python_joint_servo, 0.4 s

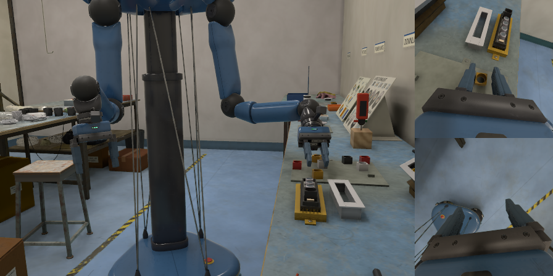R joints 10 0 115 8 -103 147, 463 -254 68, 21 9 -97, 42 -91 1, 94. L joints 37 3 94 46 -68 117, 548 384 53, 75 -26 -60, -33 -94 0, 38. Torso joints 651. Base. Camera 1495 -169 330, -96 22 -19, 23 97 -2
right.servo_j([0.174, -0.001, 2.003, 0.132, -1.802, 2.573])
right.gripper.move(0.094)
left.servo_j([0.648, 0.053, 1.633, 0.796, -1.191, 2.043])
left.gripper.move(0.038)
torso.move(0.651)
base.move(0.000, 0.000, 0.000)

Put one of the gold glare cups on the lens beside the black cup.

left.servo_j([0.649, 0.054, 1.619, 0.799, -1.182, 2.033])
